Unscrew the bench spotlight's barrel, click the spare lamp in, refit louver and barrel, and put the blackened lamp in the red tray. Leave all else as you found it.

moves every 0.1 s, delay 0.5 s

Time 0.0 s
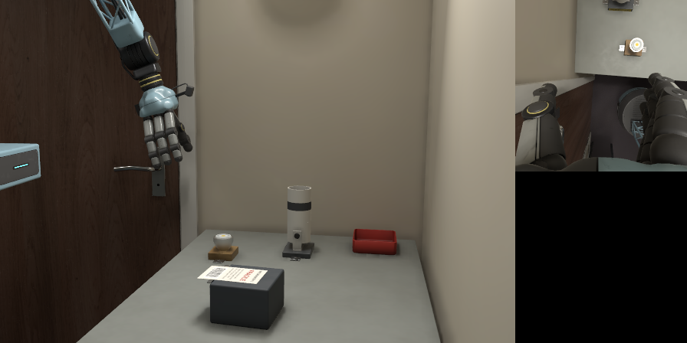C508 R444543631533594500482507402152t500408676i530590678m500590678r470590678e377394565

hold
R502499499501500499500t500503500i500497500m500497500r500497500
R505498497503500498500t500507500i500493500m500493500r500493500
R511496495506501496500t500510500i500490500m500490500r500490500
R518494492509501494500t500510499i500490499m500490499r500490499
R522493491512501493500t500509499i500490499m500490499r500490499
R524493490513501493500t500507500i500490500m500490500r500490500
R526492490513500493500t500507500i500490500m500490500r500490500
R521494491511500494500t500507500i500489500m500489500r500489500
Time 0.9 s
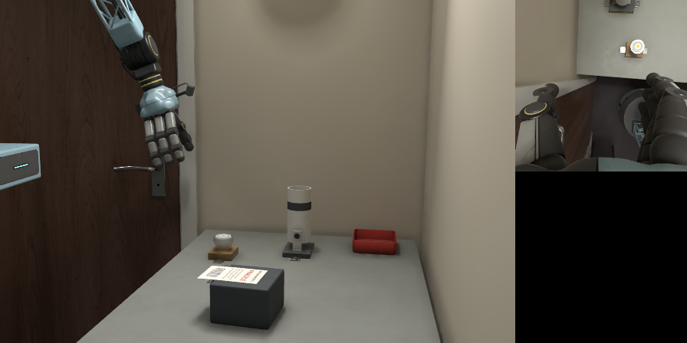C508 R446542631535594503482510402148t500413677i530584679m500584679r470584679e376393564

R514496494507500497500t500507500i500489500m500489500r500489500
R509497496505500498500t500508499i500489500m500489500r500489500
R510498495504500498500t500508499i500489500m500489500r500489500
R508498497504499499500t500509499i500489500m500489500r500489500
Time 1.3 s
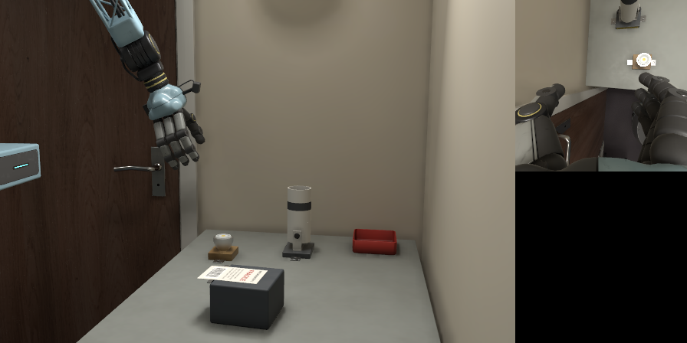C508 R457539627545587519483530406122t500424676i530570678m500570678r470570678e372391561

R508497497504499499500t500509500i500490500m500490500r500490500
R510497495504500499500t500510500i500495500m500495500r500495500
R508497497504500498500t500511500i500496500m500496500r500496500
R509497498504500498500t500510500
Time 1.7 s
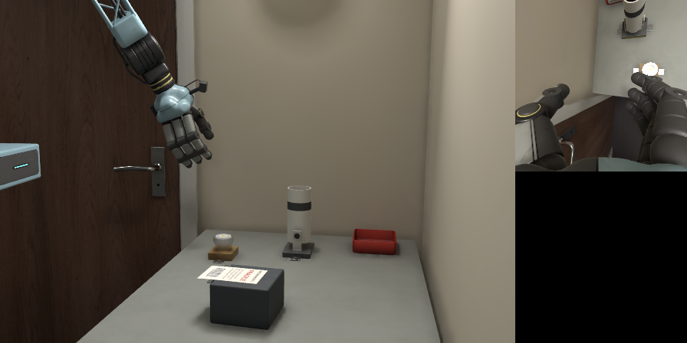C508 R462538624548583527484539409100t500433676i530556678m500556678r470556678e367391565

R510497497504499499500t500503500i500496500m500496500r500496500
R515497494506499499500i500499500m500499500r500499500
R527496489511498500500t500502500e513508511
R540495485515496501500t500508500i500497500m500497500r500497500e523515519
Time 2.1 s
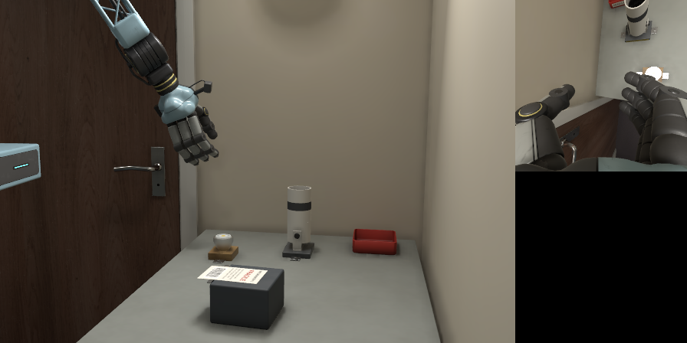C508 R465537623549581532486544411081t500444676i530548678m500548678r470548678e364392570

R548495483514494504500t500521497i500490499m500490499r500490499e533521524
R549497482512493507500t500502500i500501500m500501500r500501500e539528528
R549500483508493511500e546531523
R549504483503494514500e551532514
